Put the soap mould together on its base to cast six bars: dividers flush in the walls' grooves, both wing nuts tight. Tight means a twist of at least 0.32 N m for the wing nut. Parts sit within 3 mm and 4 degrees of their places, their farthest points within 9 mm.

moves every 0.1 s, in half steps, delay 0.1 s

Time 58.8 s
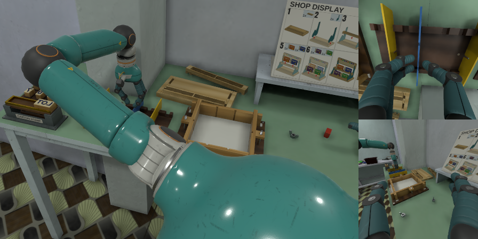C539 R627611399428507569569501572126t500425646i512574647m488574647e667660307 L466650457505600498403505525015t500517645i512485647m488484646e431581391

L500510500500500498500
L502520498
L502526498
L502530500
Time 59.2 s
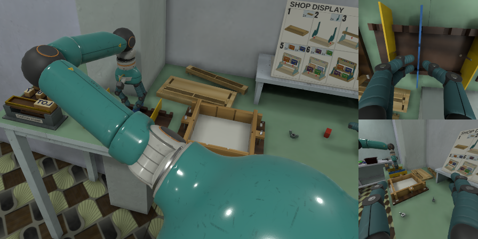C539 R627611399428507569569501572126t500425646i512574647m488574647e667660307 L466653457506600498403506525016t500517645i512484646m488484646e431581391

L502530500
L502526500502500498500
L500520500
L498514500500500500500
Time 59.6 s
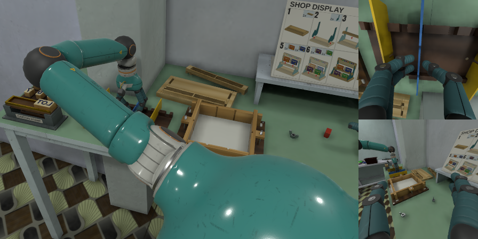C539 R627611399428507569569501572126t500425646i512574647m488574647e667660307 L466659457506600499403506525016t500517645i512484646m488484646e431583392

L500508500
hold
hold
L500500500t500496500i500504500m500503500
Li500505500m500504500
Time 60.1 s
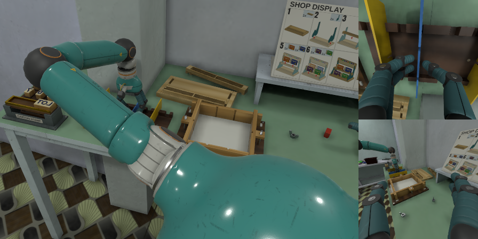C539 R627611399428507569569501572126t500425646i512574647m488574647e667660307 L466660457506600499403506525016t500517645i512484646m488484646e431583393

Lt500495500m500504500
Lt500496500i500505500m500504500
Lt500496500i500505500m500504500
Lt500496500i500505500m500504500
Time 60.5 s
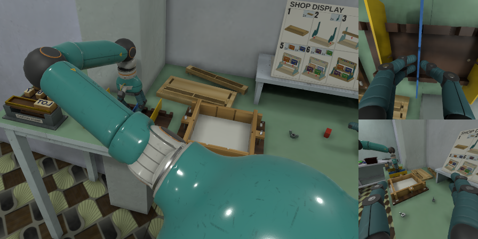C539 R627611399428507569569501572126t500425646i512574647m488574647e667660307 L466660457506600499403506525006t500512645i512489647m488488646e431583393

Lt500495500i500505500m500505500
Lt500501500i500500499m500505500
Lt500497498i500503498m500502499
Lt500491495i500508496m500505497
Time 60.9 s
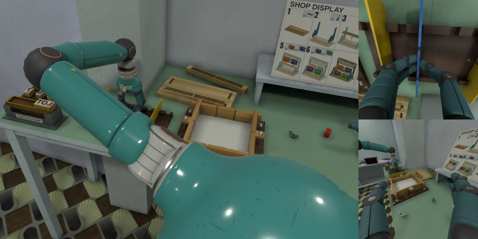C539 R627611399428507569569501572126t500425646i512574647m488574647e667660307 L466660457506600499403506525001t500510646i512492647m488492647e431583393

Lt500485493i500511496m500508496
Lt500484492i500512495m500510495
Lt500485493
Lt500486493
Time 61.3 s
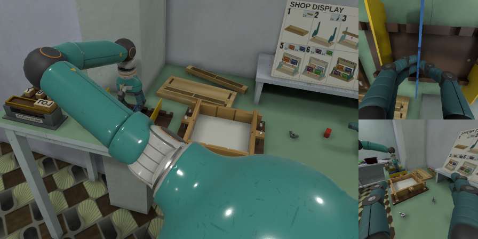C539 R627611399428507569569501572126t500425646i512574647m488574647e667660307 L466660457506600499403506525000t500509645i512493646m488493646e431583393

hold
hold
L500488500
L500474500
L500458500
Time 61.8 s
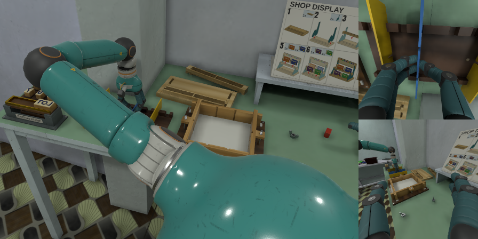C539 R627611399428507569569501572126t500425646i512574647m488574647e667660307 L466658457506600499403506525000t500509645i512493646m488493646e431583392

L500448500
L500436500
L506430496500504500500
L522440491500514500500
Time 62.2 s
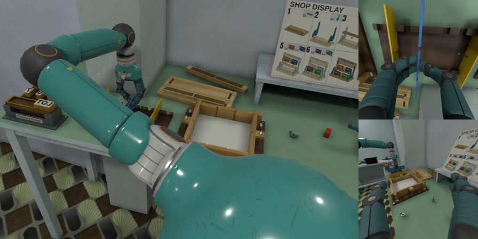C539 R627611399428507569569501572126t500425646i512574647m488574647e667660307 L466646457506600499403506525000t500509645i512493646m488493646e431581391

L541460485500524500500
L555480482500532500500
L563494480500536500500
L567500478500538500500
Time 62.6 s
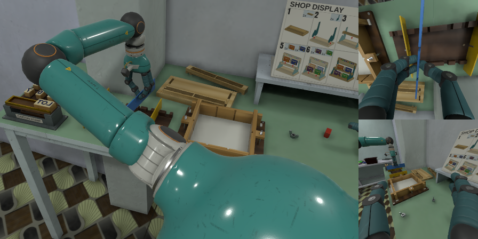C539 R627611399428507569569501572126t500425646i512574647m488574647e667660307 L474639454506600498409506540000t500509645i512493646m488493646e431580392

L567500478500540500500
L567498476500540500500
L569500479500538500500e519510531
L567500478500538500500
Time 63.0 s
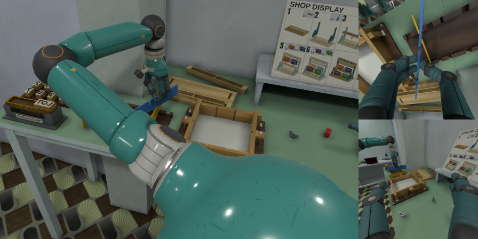C539 R627611399428507569569501572126t500425646i512574647m488574647e667660307 L490639449505600497427506568000t500509645i512493646m488493646e434584397

L567498480500538500500
L567502480498538500500
L569500483500538498500
L569498485500540498500
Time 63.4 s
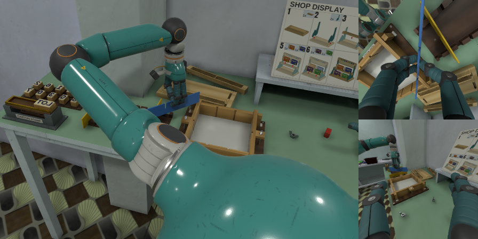C539 R627611399428507569569501572126t500425646i512574647m488574647e667660306 L505639445504600495449506586000t500509645i512493646m488493646e440587405

L567498484500540500500
L569500485500538500500
L571500485500538500500
L569500487500538500500e557512540
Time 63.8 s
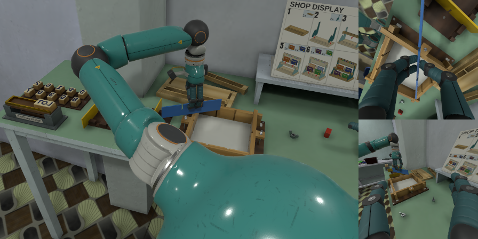C539 R627611399428507569569501572126t500425646i512574647m488574647e667660307 L519638441502600495476506597000t500509645i512493646m488493646e449591415

L569500487500538500500e557508536
L569500487500538500500
L569500487502538498500
L564502488502536498500
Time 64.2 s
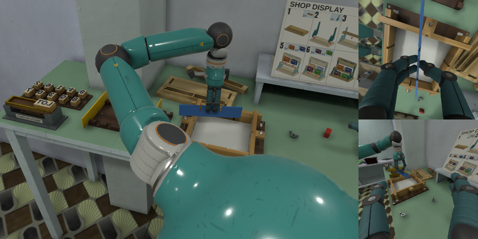C539 R627611399428507569569501572126t500425646i512574647m488574647e667660307 L534638439500600494505506600000t500509645i512493646m488493646e461594423

L556506490500532500500
L536518493500520500500
L518524497500510500500
L504518498
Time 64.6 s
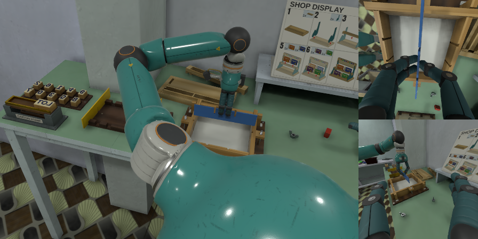C539 R627611399428507569569501572126t500425646i512574647m488574647e667660307 L545641437500600495524505597000t500509645i512493646m488493646e472597428

hold
L500500500
hold
L500502500
L498510502498498502500
L498520502496498504500
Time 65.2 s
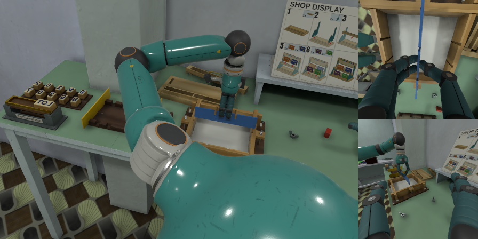C539 R627611399428507569569501572126t500425646i512574647m488574647e667660307 L545642437500600495525505597000t500509645i512493646m488493646e473598428

L498520502
L500516500
L500518500500500502500
L500524500
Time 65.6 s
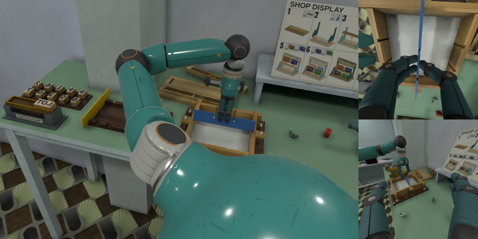C539 R627611399428507569569501572126t500425646i512574647m488574647e667660307 L545646437498600493524507597000t500509645i512493646m488493646e473599428

L500530500
L500534500
L502534498
L504534498
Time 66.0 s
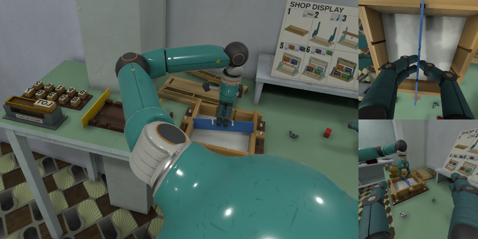C539 R627611399428507569569501572126t500425646i512574647m488574647e667660307 L544652437497600493524508597000t500508645i512493647m488493645e473602428

L504540498
L502538498
hold
hold
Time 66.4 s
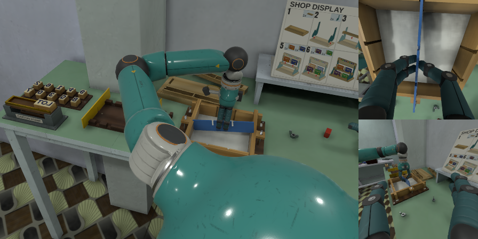C539 R627611399428507569569501572126t500425646i512574647m488574647e667660306 L545655437498600493524507597000t500507643i512492646m488492646e473604428

hold
L500518498
hold
L498508498
L498498498
L500486498
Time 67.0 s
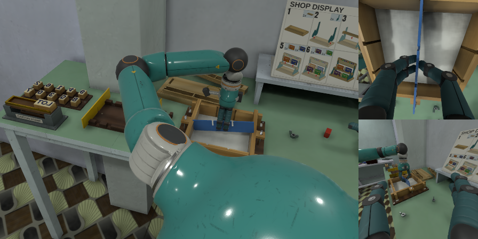C539 R627611399428507569569501572126t500425646i512574647m488574647e667660306 L545656437497600493524507597000t500507644i512492646m488492646e473604428

L500472498
L500466500502500502500
L500470500502498506500
L502478500502498512500
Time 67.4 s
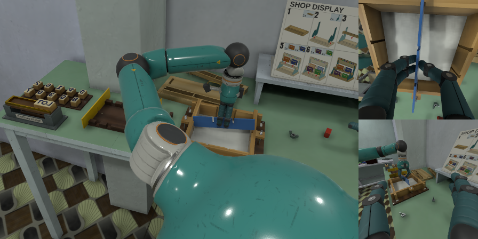C539 R627611399428507569569501572126t500425646i512574647m488574647e667660307 L544652437497600493524508597000t500507644i512492647m488491646e473602428

L502486500503500516500e530476507
L502494500504500512500e522480505
L500498500
hold
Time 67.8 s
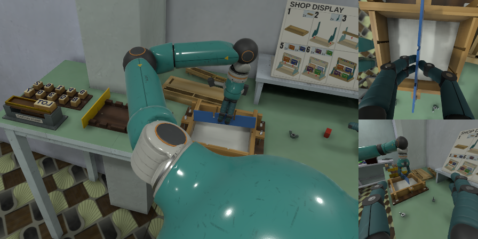C539 R627611399428507569569501572126t500425646i512574647m488574647e667660307 L545648437488599495523508597000t500507644i512492647m488491646e478598430

hold
hold
hold
L502500500498500502500e502492500
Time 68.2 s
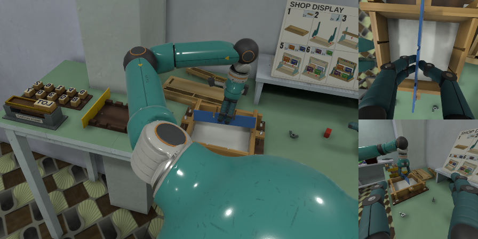C539 R627611399428507569569501572126t500425646i512574647m488574647e667660307 L544647437487599495523507597000t500507644i512492647m488491646e478598430

L502502500496498502500e506488500
L502502502e506488500
L500504502498500502500e504490500
L500506500e504494500
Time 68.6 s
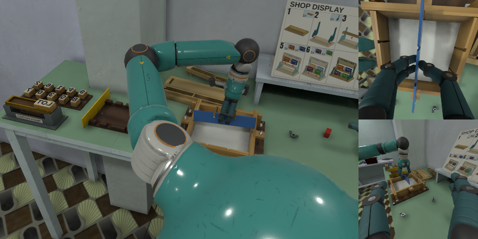C539 R627611399428507569569501572126t500425646i512574647m488574647e667660307 L545648437486599493522509597000t500507644i512492647m488491646e479596430

L502510500
L500518500
L500526500
L500530498
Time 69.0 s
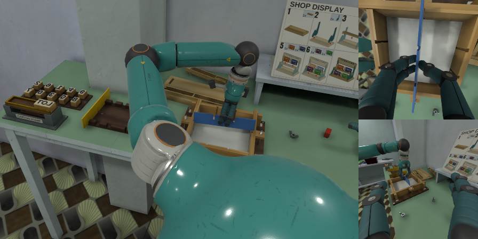C539 R627611399428507569569501572126t500425646i512574647m488574647e667660307 L545651437486599493522510597000t500507644i512492647m488491646e480596430

L500534498
L500534500
L500532500
L500532500
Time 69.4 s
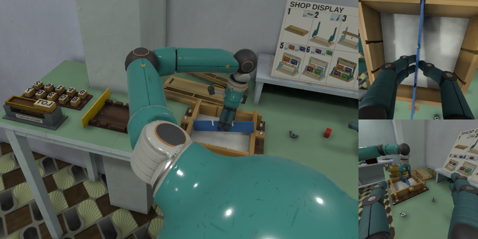C539 R627611399428507569569501572126t500425646i512574647m488574647e667660307 L545656437486599493522509597000t500507643i512492647m488491646e479599430

L498536498
L498534498
hold
hold
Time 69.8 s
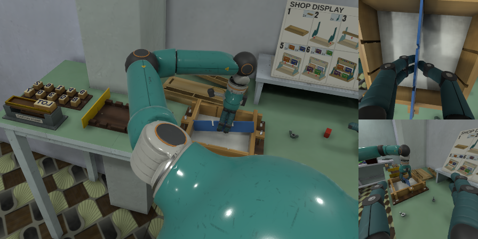C539 R627611399428507569569501572126t500425646i512574647m488574647e667660307 L545658437486599494522509597000t500506643i512491647m488491646e479600430

L498512498
L498500498
L498486500
L498474500
L500466500502498504500
